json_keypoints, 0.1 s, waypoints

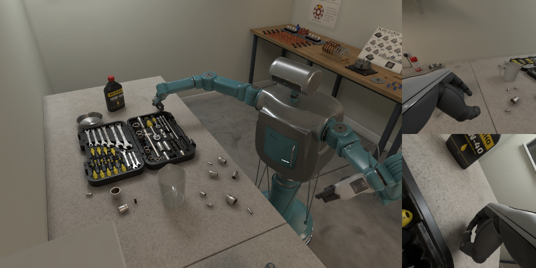R 370 -779 861, -26 1 -97, -1 -100 -1, 0, tips 18 34 106, 19 56 108, 7 44 68. L 519 394 1143, -6 -61 -79, -100 9 0, 17, tips 15 -24 124, 15 -70 126, 7 -43 74. Base. Camera 1223 623 1807, -53 -62 -57, -76 65 1
{"right": {"points": [400.7, -779.4, 976.8, 370.0, -768.3, 860.8, 369.9, -788.7, 860.7], "thumb": [18.1, 34.3, 106.0], "index": [18.6, 55.7, 108.1], "middle": [6.5, 43.6, 68.4]}, "left": {"points": [526.0, 467.4, 1237.5, 501.0, 395.8, 1142.7, 537.7, 392.5, 1142.6], "thumb": [14.9, -24.4, 124.4], "index": [15.0, -69.6, 125.6], "middle": [6.6, -43.0, 73.8]}, "base": [0.0, 0.0, 0.000]}

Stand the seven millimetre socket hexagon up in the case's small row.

{"right": {"points": [400.7, -779.4, 976.5, 370.0, -768.3, 860.6, 369.9, -788.7, 860.5], "thumb": [18.1, 35.3, 106.0], "index": [19.5, 53.7, 107.2], "middle": [6.6, 44.5, 66.2]}, "left": {"points": [527.3, 466.9, 1237.2, 502.3, 395.7, 1142.1, 538.3, 392.5, 1142.0], "thumb": [15.0, -24.9, 124.4], "index": [15.0, -68.9, 125.5], "middle": [6.6, -43.1, 74.0]}, "base": [0.0, -0.6, 0.000]}
